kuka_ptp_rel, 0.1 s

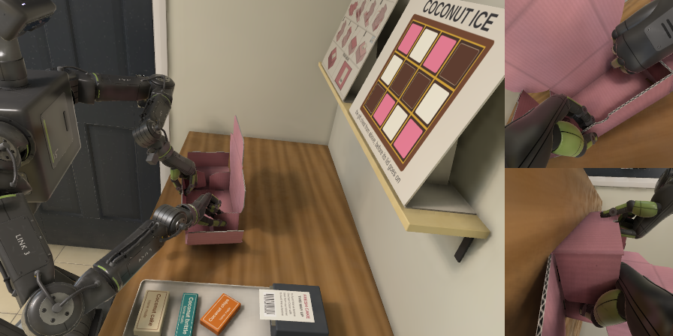R joints 36 41 -54 110 49 -30 -60, 521 -60 44, 81 15 -56, -12 99 10, 0, tips 13 35 125, 22 49 123, 6 47 122, -10 43 56, -22 42 51. L joints 81 33 -99 128 40 -91 101, 406 76 52, -1 0 -100, -100 -6 1, 0, tips 15 -42 123, 24 -54 125, 8 -55 125, -10 -41 57, -21 -40 52. Torso joints 410. Base. Camera 446 -849 706, 16 84 -51, 99 -13 10

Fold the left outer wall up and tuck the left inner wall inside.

R: PTP_REL {A1 -1.22, A2 -1.49, A3 1.05, A4 0.48, A5 -3.41, A6 -1.55, A7 2.08}
R: GRIP(0.4)
L: PTP_REL {A1 0.13, A2 1.77, A3 -0.14, A4 0.48, A5 -0.23, A6 1.63, A7 -1.76}
